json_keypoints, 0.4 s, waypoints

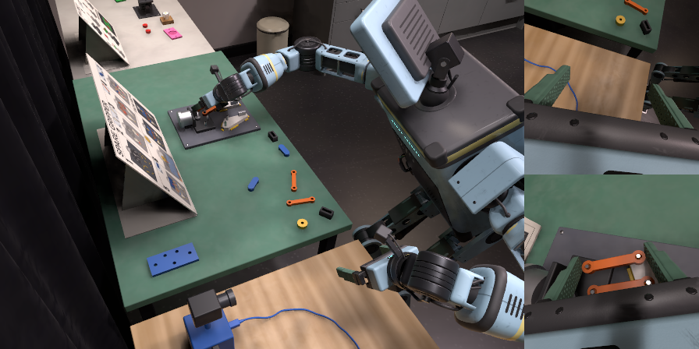R 657 -532 47, 43 -62 -65, -83 -56 0, 87. L 414 308 160, 18 -68 -71, -97 -26 0, 110. Base. Camera 767 759 938, -18 -69 -70, -97 24 1
{"right": {"points": [605.9, -456.8, 125.7, 701.1, -501.7, 47.1, 612.9, -561.8, 47.2]}, "left": {"points": [392.9, 389.3, 245.6, 351.6, 290.7, 160.6, 477.2, 324.3, 160.1]}, "base": [0.0, 0.0, 0.000]}

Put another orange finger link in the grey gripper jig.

{"right": {"points": [605.6, -456.7, 120.4, 707.2, -497.4, 42.2, 606.7, -566.1, 42.1]}, "left": {"points": [392.7, 389.4, 245.6, 351.4, 290.9, 160.6, 477.0, 324.5, 160.1]}}
